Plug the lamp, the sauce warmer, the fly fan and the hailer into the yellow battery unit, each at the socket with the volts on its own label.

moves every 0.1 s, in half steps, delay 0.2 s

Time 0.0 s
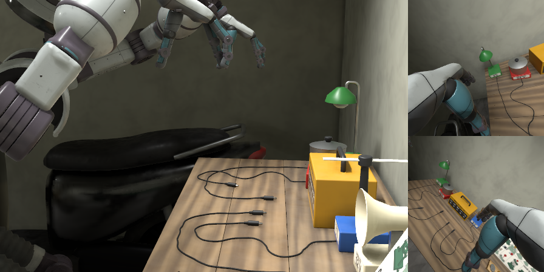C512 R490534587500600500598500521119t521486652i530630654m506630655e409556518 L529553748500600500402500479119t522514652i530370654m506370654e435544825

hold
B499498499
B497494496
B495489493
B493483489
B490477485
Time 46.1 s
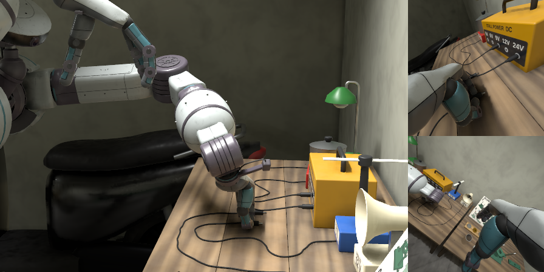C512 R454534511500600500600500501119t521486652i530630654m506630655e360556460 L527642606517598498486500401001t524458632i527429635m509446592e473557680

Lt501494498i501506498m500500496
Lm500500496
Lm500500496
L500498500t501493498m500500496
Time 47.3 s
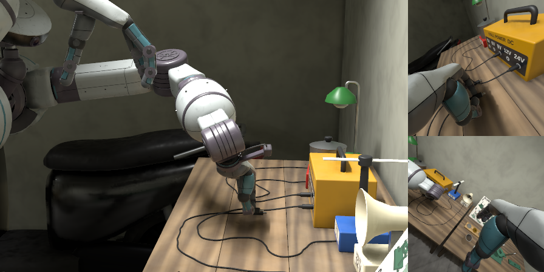C512 R454534511500600500600500501119t521486652i530630654m506630655e360556460 L528631610517598497486499401000t524457633i527430635m509445579e472549687

L532500601495496502500e491498588
L534504602495496502500e487498588
L531508603495496502500e485500583
L531508603495496502500
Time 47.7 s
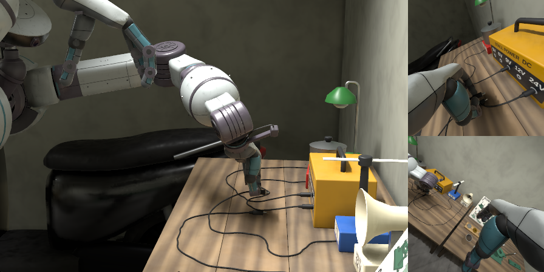C512 R454534512500600500600500501119t521486652i530630654m506630655e360556460 L534628629517598494488495401000t524457633i527430635m509445579e471548705

L530506596496496500500
L527510589496496500500
L524506574e483498552
L518504560497498501500
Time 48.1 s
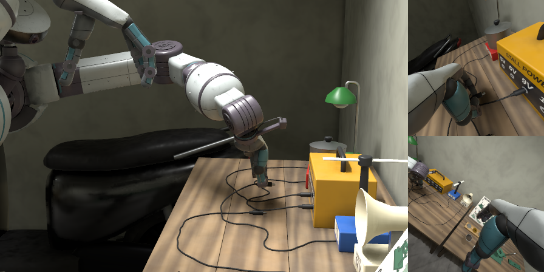C512 R454534512500600500600500501119t521486652i530630654m506630655e360556460 L541629650516598490491492401000t524457633i527430635m509445579e467550721

L512502541
L510498528
hold
hold
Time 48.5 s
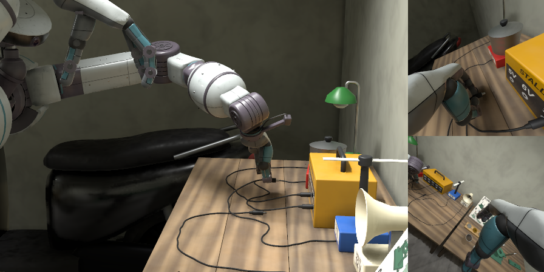C512 R454534511500600500600500501119t521486652i530630654m506630655e360556460 L544630661516598488492489401000t524457633i527430635m509445579e465550728

L500500500
hold
hold
hold
hold
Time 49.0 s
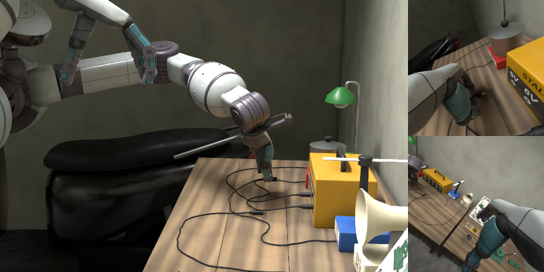C512 R454534511500600500600500501119t521486652i530630654m506630655e360556460 L545630662516598489493490401000t524457633i527430635m509445579e464550728

L515504497498498499500
L531508496
L546510495500498500500
L553510494501496498500e514508462
L551508493e516508458
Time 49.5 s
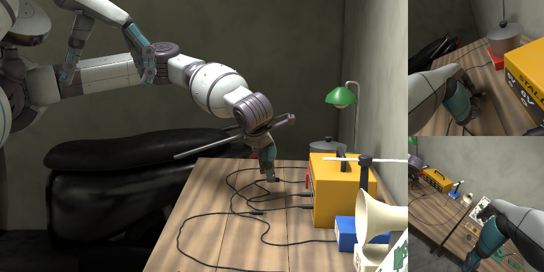C512 R454534511500600500600500501119t521486652i530630654m506630655e360556460 L548631662516598488493489401000t524457633i527430635m509445579e465551726

L547504493e513510464
L541500495e510508469
L536500497e507504474
L529500497
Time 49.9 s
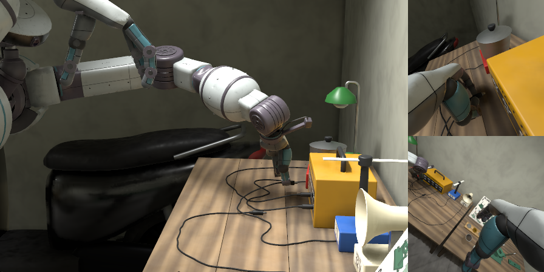C512 R454534511500600500600500501119t521486652i530630654m506630655e360556460 L560633661517598489495489401000t524457633i527430635m509445579e469554716

L522500496
L517498498
L510500498
hold
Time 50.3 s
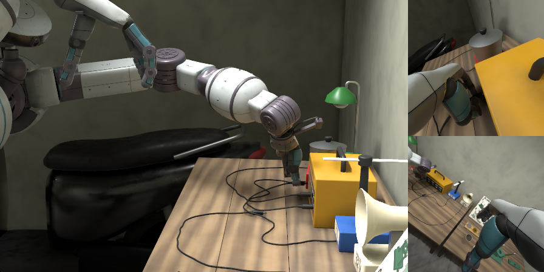C512 R454534511500600500600500501119t521486652i530630654m506630655e360556460 L566632660517598489495489401000t524457633i527430635m509445579e470555712

hold
L503502499
hold
hold
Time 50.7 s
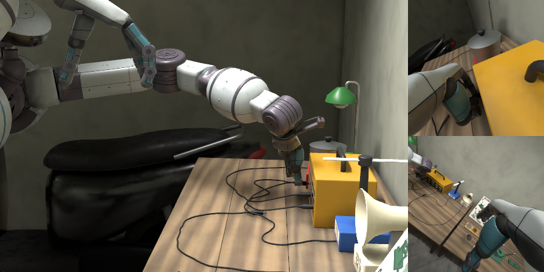C512 R454534512500600500600500501119t521486652i530630654m506630655e360556460 L566632660517598489495489401000t523457633i527430635m509445579e470555712

L503500499500498500500t503492497i502508496m500499500
L505502498500492500500t503486493i503514492m500499501
L507502495500488500500t504481490i504518489
L510502494500488500500
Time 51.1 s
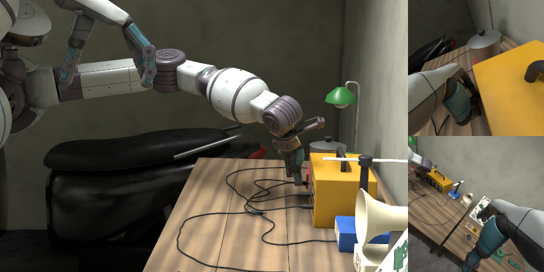C512 R454534512500600500600500501119t521486652i530630654m506630655e360556460 L566632660518598489496489401000t523456632i528430635m509445579e470555711

L509502496500490500500t505480490i503519489m500500499
L510502498500492500500
L513502498500494500500
L515502497
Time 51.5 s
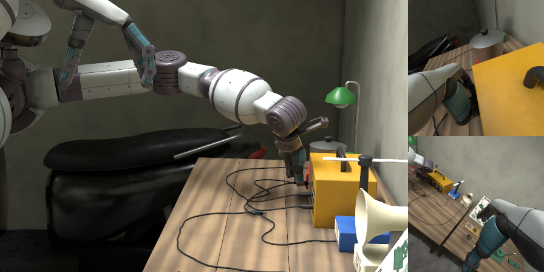C512 R453534511500600500600500501119t521486652i530630654m506630655e360556460 L567632659519598490505489401000t522455632i527431635m509444579e471556708

L515502497502498501500
hold
L510500498500498500500
hold
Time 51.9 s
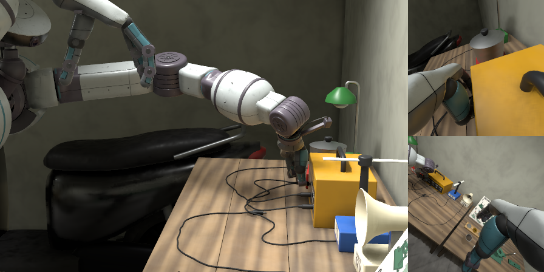C512 R454534512500600500600500501119t521486652i530630654m506630655e360556460 L568633659519598491507490401000t522455632i528430635m509444579e472557706

hold
L504502500500506500500
L501502503500512500500
L496502503499514502500
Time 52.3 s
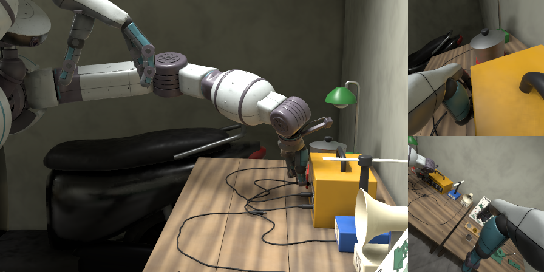C512 R453534512500600500600500501119t521486652i530630654m506630655e360556460 L568632659519598491508489401000t522455633i528430635m509444579e472557705

L495500502501512503500
L496500500502508501500
L497500501500504500500
hold
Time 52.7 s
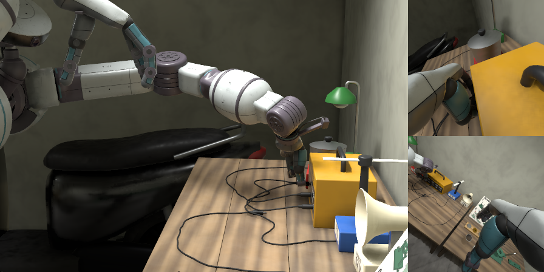C512 R454534511500600500600500501119t521486652i530630654m506630655e360556460 L568633659518598490499490401000t524455633i528431635m509444579e471556709

hold
Lt503485492i502515491
L500500500t501495498i501505498
Lt499500500i499500500
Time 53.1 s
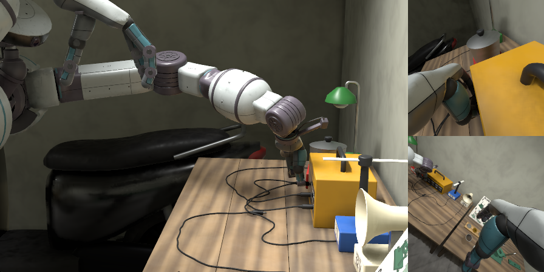C512 R454534511500600500600500501119t521486652i530630654m506630655e360556460 L568633659518598489498489401000t524455633i528431635m509444579e471556710

L503500499t499501500i497499500
hold
L500502500t500501499i499500499
L497502501t500503499i499498499e500494500
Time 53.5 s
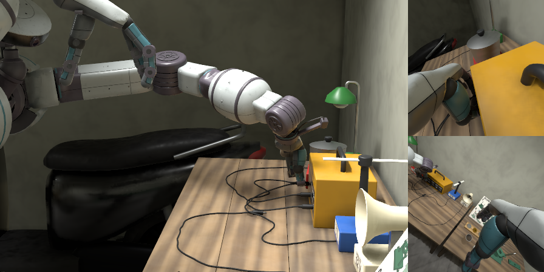C512 R454534511500600500600500501119t521486652i530630654m506630655e360556460 L568632660518598489498489401000t524457633i529429636m509444579e471556710

L496500500t501507500i498492499m500501504
L491492500t501510502i498489499m500500507
L485482499t500505500i498493500m500500507
L472472492t500500499m500500507
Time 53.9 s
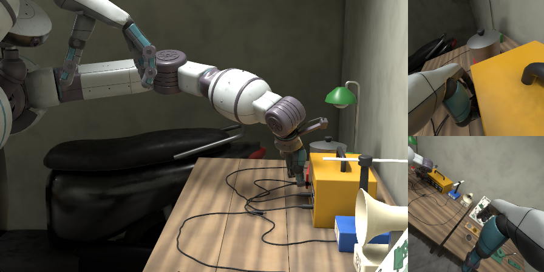C512 R454534511500600500600500501119t521486652i530630654m506630655e360556460 L567633659518598489498489401008t524463633i527424635m509445581e471555710

L458468482t500498499m500501506
L441472466502502501500m500501505e493474512
L430480449504504500500e494472503
L421488435506506501500e499478488
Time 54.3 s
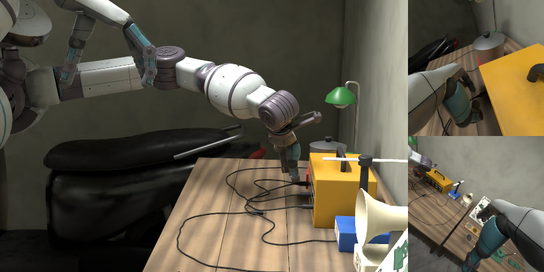C512 R454534512500600500600500501119t521486652i530630654m506630655e360556460 L560627657518598489498490401012t524465633i526419635m509446590e469550714

Re502500501 L419496427506508501500e501484480
L418498424508508502500e503486472
L417502426507508504500m500500501e506494467
L422512429505508503500e506492463
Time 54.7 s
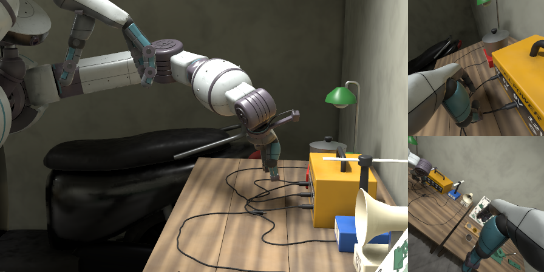C512 R454535511500600500600500501119t521486652i530630654m506630655e360556460 L543624643519598492492494400012t524465633i526419635m509446592e469546711

L429528437505506503500e503478452
L447540451505506503500e504484454
L463540467504504502500e505502469
L476540481502502501500
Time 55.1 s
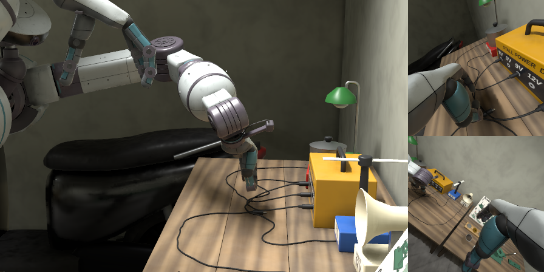C512 R454534512500600500600500501119t521486652i530630654m506630655e360556460 L528628630518598496487498401012t524464633i526419635m509446593e470543702

L490526490502502501500
hold
L499504497
hold
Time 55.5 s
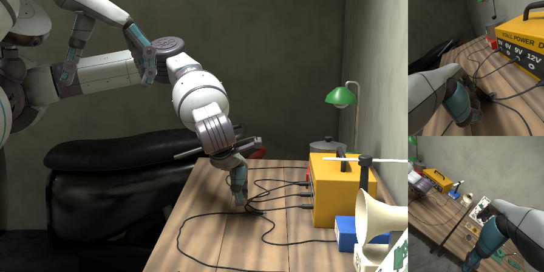C512 R454534512500600500600500501119t521486652i530630654m506630655e360556460 L523635626517599498485500401012t524464633i526419635m509446593e471546699

L500500500
hold
hold
hold
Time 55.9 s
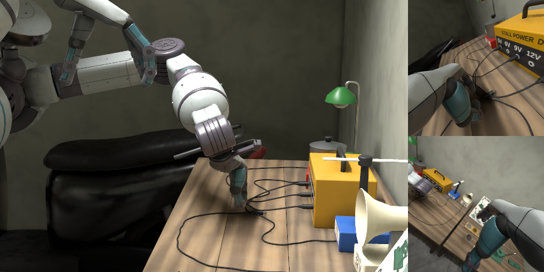C512 R454534511500600500600500501119t521486652i530630654m506630655e360556460 L523635626517599498485500401012t524464633i526419635m509446593e471546699

L515500501
L533502502500498500500
L546502502
L553502503498498499500e503502481
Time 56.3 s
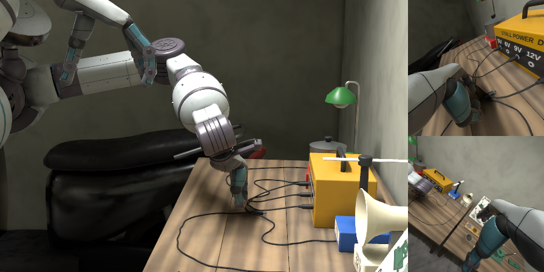C512 R454534511500600500600500501119t521486652i530630654m506630655e360556460 L525635626517599498485500401012t524464633i526419635m509446593e471547698

L554502504499498497500e502504483
L551504502501498498500e503512481
L542512502e504514480
L530520503
